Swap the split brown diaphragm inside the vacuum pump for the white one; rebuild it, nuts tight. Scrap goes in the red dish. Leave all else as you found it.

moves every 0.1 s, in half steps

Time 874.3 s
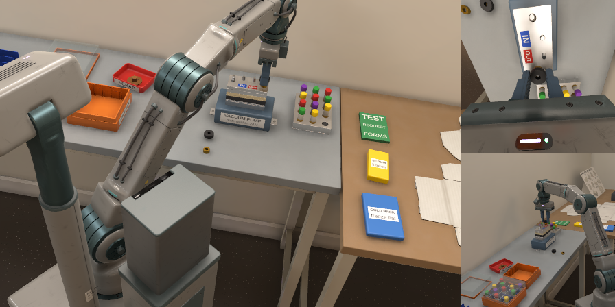C545 R541696525500600500526500596026e491650454

R502498498500622498493
R500498498500622498504
R500498498500624498500
R500498498500624498500
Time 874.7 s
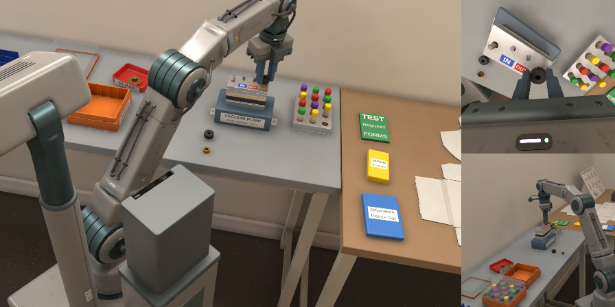C545 R541696525500600500587500550025e488649456

R502498498500622498500
R502500498500622498500
R502500498500622498500e493502507
R502500498498622498500
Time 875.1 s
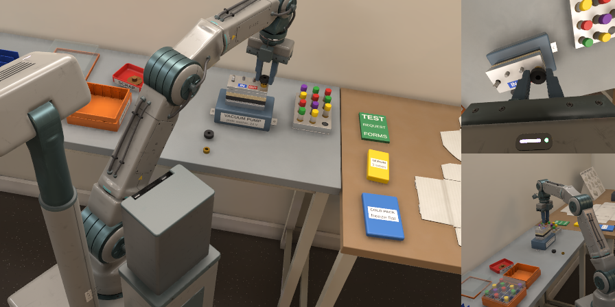C545 R541696525500600500588501453025e486649458

R502500498498622498500
R500500498500624498500
R500500498500624498500
R502500498498622498500
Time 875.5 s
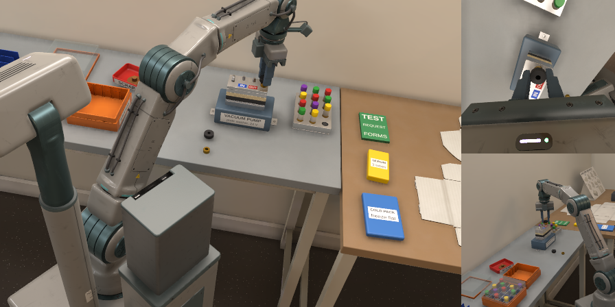C545 R541696525499600501518501402025e483650460

R502500498498622498500
R502500498498622498500
R502500498498622498500
R500500498498622498500e491502509
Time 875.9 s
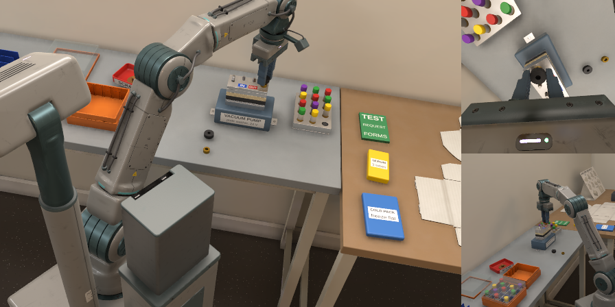C545 R541696525500600501435500424025e480650463

R500500498498622498500
R502500498498622498500
R502500498498624498500
R502500498498616498508
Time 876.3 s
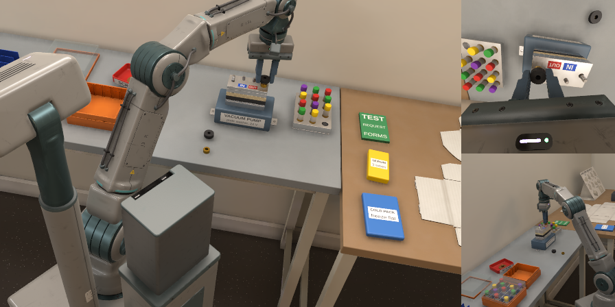C545 R541696525500600501400500492025e478651465

R502500498498572498500
R502500498500518498510
R502500498500456500508
R498500500500406502500
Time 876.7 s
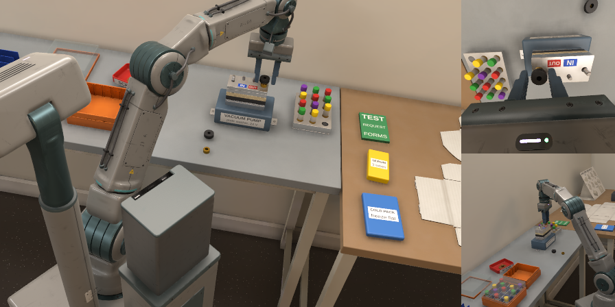C545 R541696524500600500400500501034e477651466

R498500502500382502500
R500498500500378500500
R500498500500378500500
R500500500500376502500
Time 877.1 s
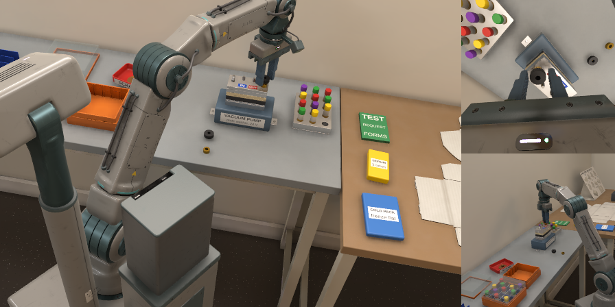C545 R541696524500600500436500423034e480650463

R500500500500376502500e518496484
R500500500500378502500
R500500498500378502500
R498500500500378500500
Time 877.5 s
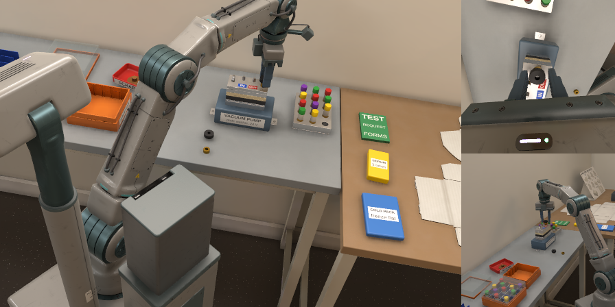C545 R541696524500600500510500400034e483649460

R500500500500378500500
R500500500500378502500
R500500500498378502500
R498498500500378500500
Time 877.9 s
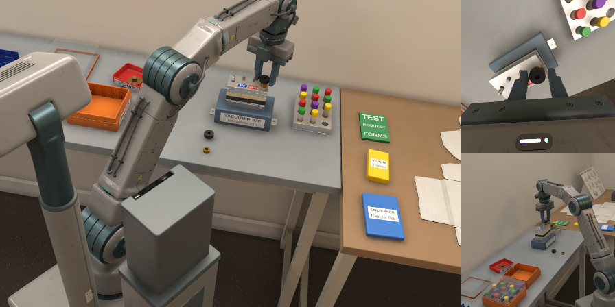C545 R541696524500600500589500455034e485649459

R500500500500378500500
R500500498500378502500
R500500500500378502500
R500498500500378500500e519502486
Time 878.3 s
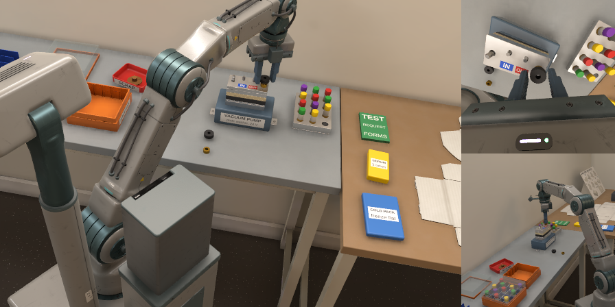C545 R541696524500600500591500542034e487649457

R500500500500378500500
R500500500500378502500
R500500500500378502500
R500500500500378500500
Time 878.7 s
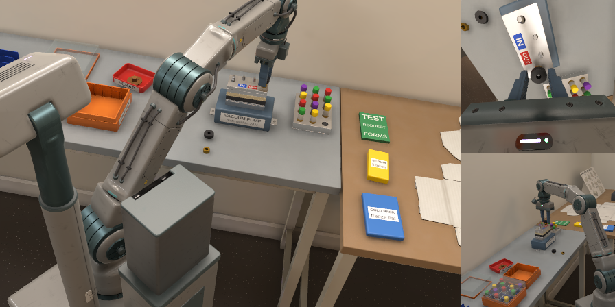C545 R541696524500600500535500594034e491650454

R500500500500378500500
R500500500500386502495
R502500500500428502500
R500500500500472500500
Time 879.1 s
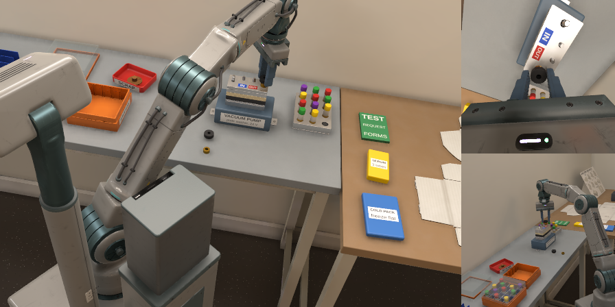C545 R541696525500600500462500592029e493651453

hold
hold
hold
R500500498500544500486
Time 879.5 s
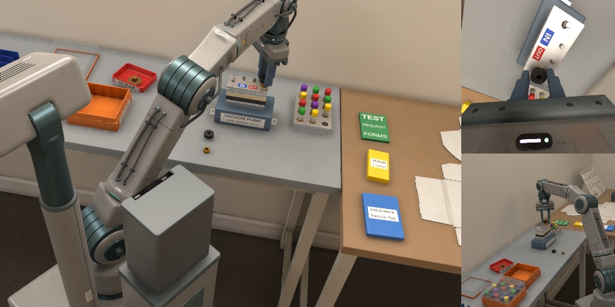C545 R541696524500600500462500593029e493650453

R502500498500588500500
R504500498500608498500
R504500498500610498500
R504500498500610498500
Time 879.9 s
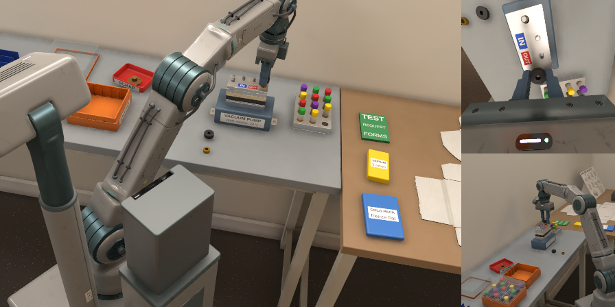C545 R541696525500600500537500593025e490650454

R502500498498610498500
R502500498498612498500e493498505
R502500496498612498500
R504500496498610498500
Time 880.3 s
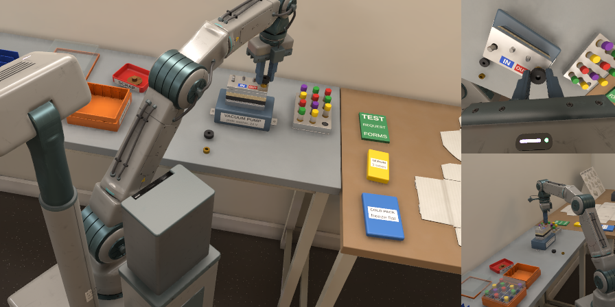C545 R541696525500600501593500538025e488649456

R502500496498610498500
R502500496498610498500
R502500496498610498500
R502500496498610498500
